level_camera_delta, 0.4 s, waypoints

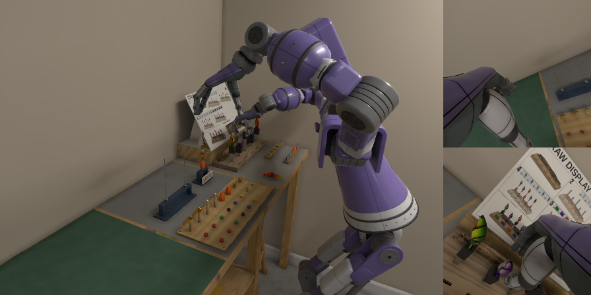R 114 551 1531, -5 98 19, -88 -13 46, 38, tips 15 20 125, 24 73 125, 6 73 126, -10 40 66. L 2 248 862, 0 100 0, 98 0 -22, 96, tips 15 12 123, 21 -106 124, 4 -106 125, -13 -107 122. Base. Camera 711, 1 38 92, 100 -3 0

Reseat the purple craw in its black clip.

R499535507502501500499t500500500i500500500m500500500r500499499 L500500500500500500500 B500500500
